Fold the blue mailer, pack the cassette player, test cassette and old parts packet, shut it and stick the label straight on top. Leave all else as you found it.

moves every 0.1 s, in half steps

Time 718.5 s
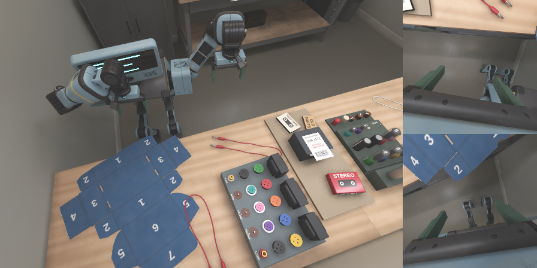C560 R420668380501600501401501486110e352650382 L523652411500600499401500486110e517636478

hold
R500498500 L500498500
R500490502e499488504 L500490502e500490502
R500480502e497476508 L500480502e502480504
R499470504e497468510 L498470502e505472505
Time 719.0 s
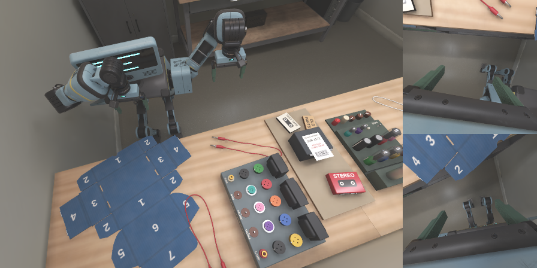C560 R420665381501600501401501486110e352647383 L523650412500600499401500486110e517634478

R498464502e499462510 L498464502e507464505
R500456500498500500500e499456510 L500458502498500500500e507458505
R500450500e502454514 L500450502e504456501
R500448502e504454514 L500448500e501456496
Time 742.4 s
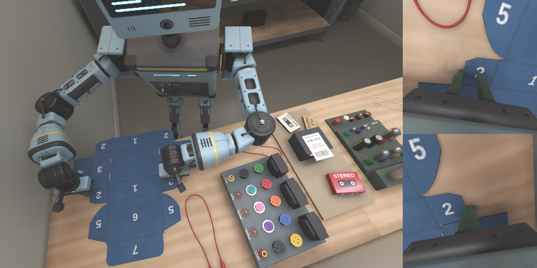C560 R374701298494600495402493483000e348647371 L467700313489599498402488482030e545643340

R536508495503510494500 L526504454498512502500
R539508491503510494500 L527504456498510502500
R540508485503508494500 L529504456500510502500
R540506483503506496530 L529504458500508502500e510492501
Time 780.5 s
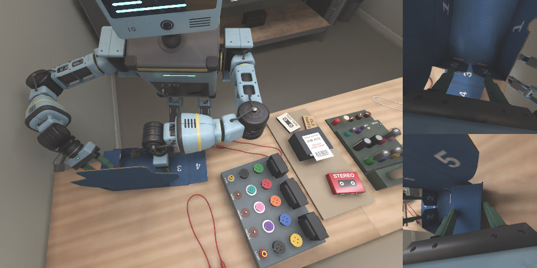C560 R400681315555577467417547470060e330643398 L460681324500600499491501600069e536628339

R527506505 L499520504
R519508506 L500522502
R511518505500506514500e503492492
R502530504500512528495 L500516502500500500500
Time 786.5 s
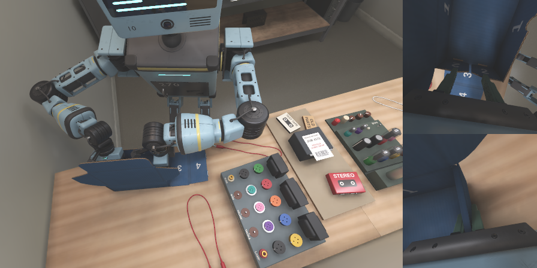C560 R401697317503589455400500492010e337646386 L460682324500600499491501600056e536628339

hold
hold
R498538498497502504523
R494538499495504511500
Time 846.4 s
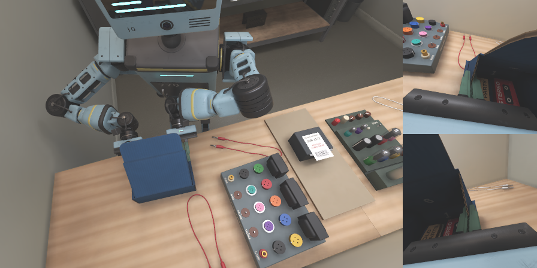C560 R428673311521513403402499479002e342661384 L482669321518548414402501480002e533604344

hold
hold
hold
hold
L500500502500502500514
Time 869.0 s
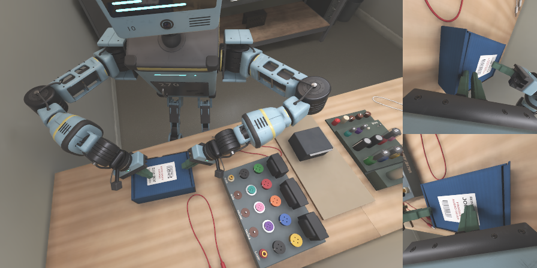C560 R445680310544589493412541475000e360628360 L478678319427566484435425487007e586622358

R556520513
R567524516
R567524516
R564524514e536506479 L488516498
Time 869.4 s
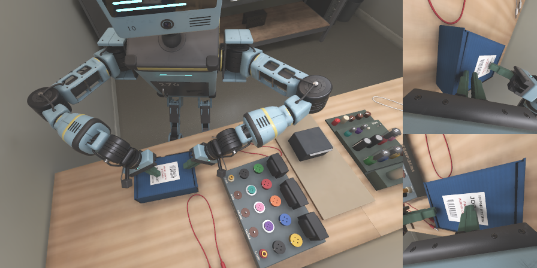C560 R454680312543590492412540475000e366627356 L480678319428567483434426487008e586621359

R562524514e540502479
R564524514
R567524516
R562524514
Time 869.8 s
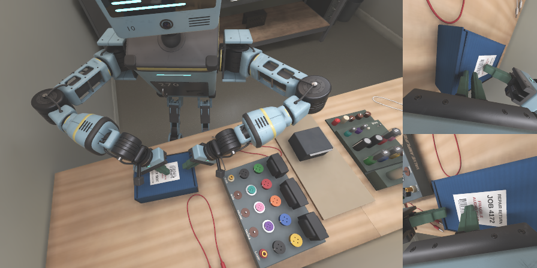C560 R463679313542590493412540475000e372625353 L479678319428567484434426487008e586621358

R546524510
R529524506
hold
R521522505
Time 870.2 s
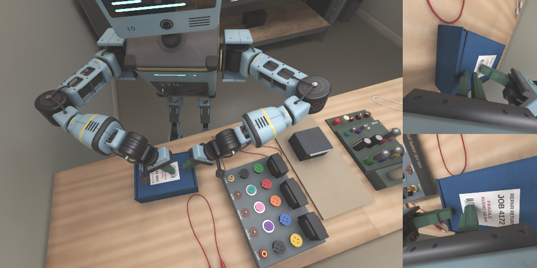C560 R467680314543590493412540475000e375625352 L479678319428567484434426487008e586622358

R521520505 L494510499
R525516507 L494494499
R531514508503500492500 L496472501502500500540
R538514509 L513450504502500502540
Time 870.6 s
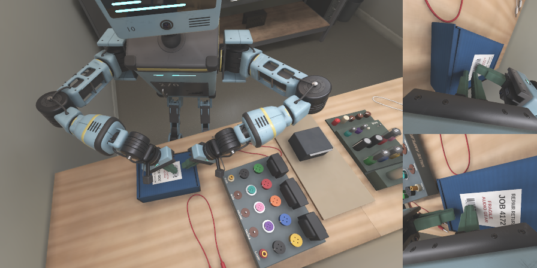C560 R470680315545589493413542475000e376626351 L478676319428567484434426486008e586620359

R533516508 L534434512500500502540e537478538
R525524507 L547430522500500500540
R511530505 L552434526500500500540
R502532504 L552438526500500500540
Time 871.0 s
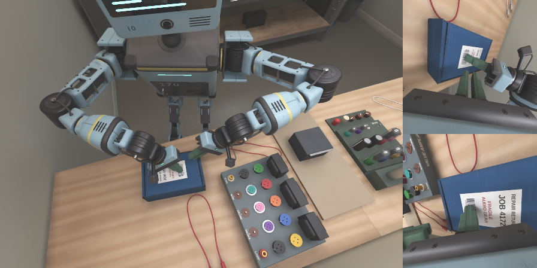C560 R474680316547588493414544475000e379626350 L487660323427567484435426486010e595617368

R502528504 L548442524500502500540
R502506504 L530464514
R500482502502500502540 L510490503
R490460501500500500540e495472505
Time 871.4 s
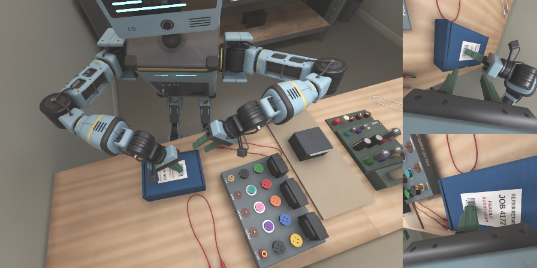C560 R474679316546588494413543475000e379626350 L494652327427567485435426487050e600616375

R474442499500500500540
R445444497500500500535
R423450494
R411454495
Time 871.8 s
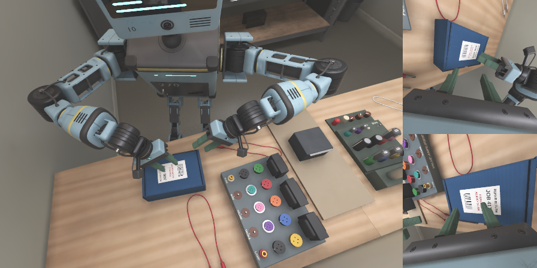C560 R466668316546588493413543475050e370621355 L494652327427567485435425487050e600617375

R409452496
R411452495e442486538 L500500500
R417458495e453484538
R449474497
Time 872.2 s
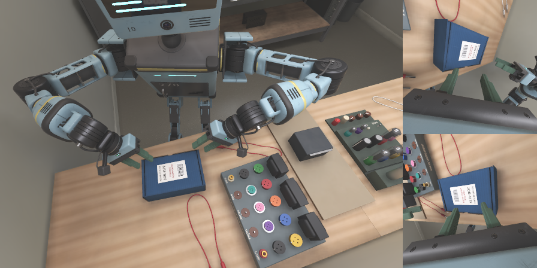C560 R443656314547588493414544475050e357618364 L494652327427567485435425487050e600616375

L500502500
hold
R502502500
hold
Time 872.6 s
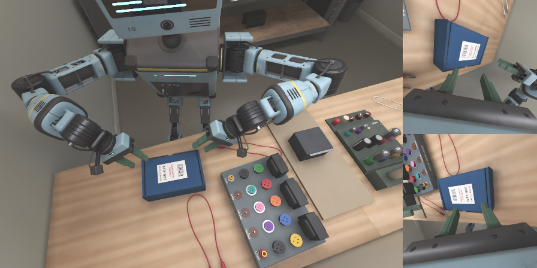C560 R442655314546588493413544475050e356618365 L494652327427567485435426487050e600616375

hold
hold
L500500502
hold
R500500500 L500500500
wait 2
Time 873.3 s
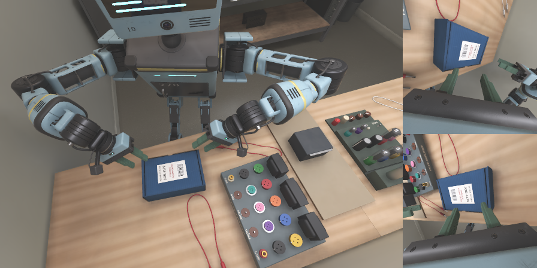C560 R441655314546588493413544475050e356618365 L494652327427567485435426487050e600616375

L478528487498498484460e468474468
L454554474494496469460e431450436
L443562467493498463460e412446427
L445562467493498463472
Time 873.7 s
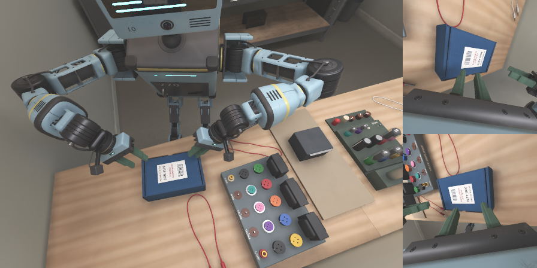C560 R441655314546588493413544475050e356618365 L486661322441579482422439488013e588608364

L450560470491496465500
L454556474492496469500
L469546482495498478500
L485538492499500490500
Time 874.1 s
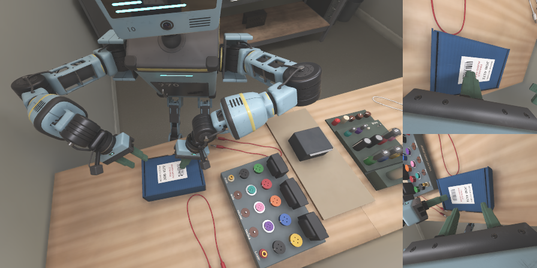C560 R441655314546588493413544475050e356618364 L476673317461589476410457489000e568603352

L498536496e485506490
L500534500
L498522500
hold
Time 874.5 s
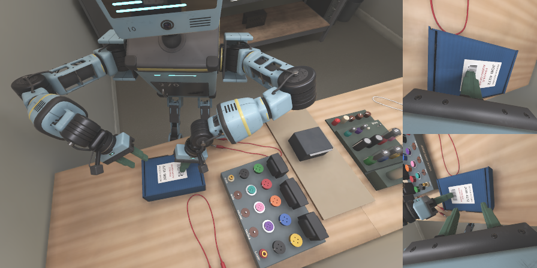C560 R442655315546588493413543475050e356618364 L476679316462589476410458489000e566604351

hold
hold
L498484500
L500460502500500500540
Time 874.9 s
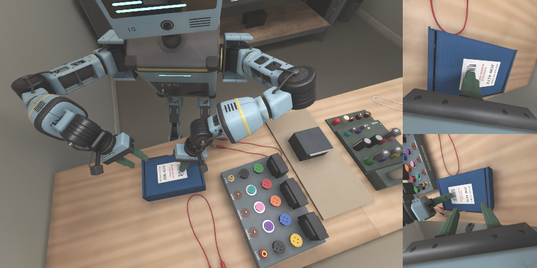C560 R441655314546588493413544475050e356618365 L475677316462589476410458489000e566604351

L506442503500500500540
L517440508500500500540
L536442515500500500537e539476533
L555444521e556478545
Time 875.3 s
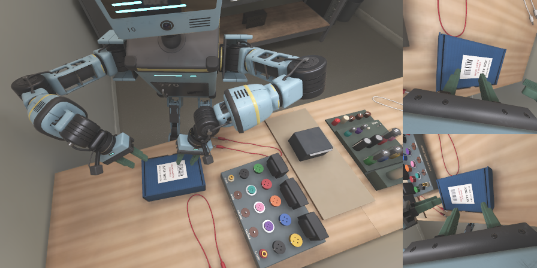C560 R441655314546588493414544475050e356618365 L481664319462589476410458489049e571599356

L564444526
L564444528e569506548
L564446526e568522544
L560450525e559532537
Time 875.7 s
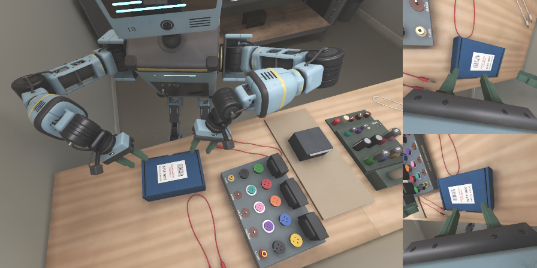C560 R441655314546588493414544475050e356618365 L494653324461589476410458489050e586600367

L538470515e535524522
hold
hold
hold
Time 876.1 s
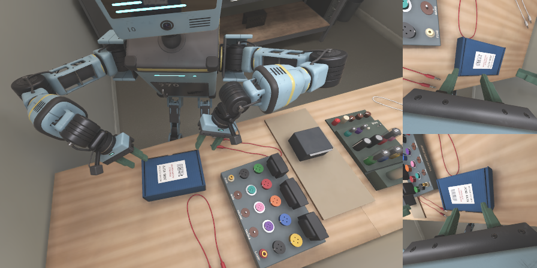C560 R441655314546588493413544475050e356618365 L499649326462589476410458489050e591603369

L500500500
hold
hold
hold
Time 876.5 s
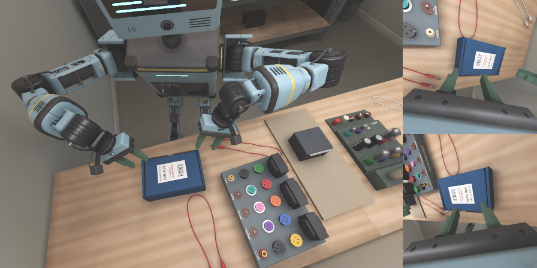C560 R441655314546588493413544475050e356618364 L499649326462589476410458489050e590603369

hold
hold
hold
hold
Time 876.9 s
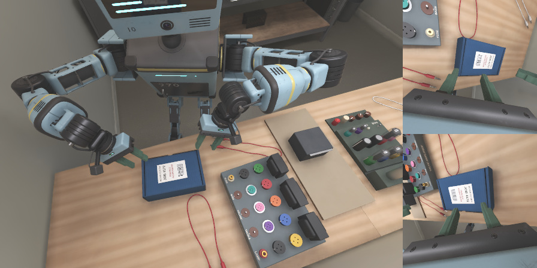C560 R441655314546588493413544475050e356618364 L499649326462589476410458489050e590603369

done
